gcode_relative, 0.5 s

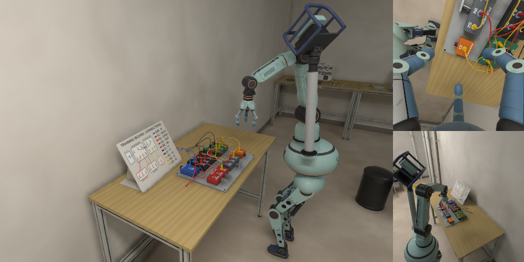R 294 256 1101, 1 1 -100, 99 -15 0, 89, tips 0 -52 147, 45 26 147, -45 26 147. Base. Camera -214 1653 1661, 49 -78 -39, -85 -53 0

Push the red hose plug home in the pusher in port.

G91 G1 X-31.3 Y-66.0 Z0.7 A0.0 B0.0 C0.0 S89.0
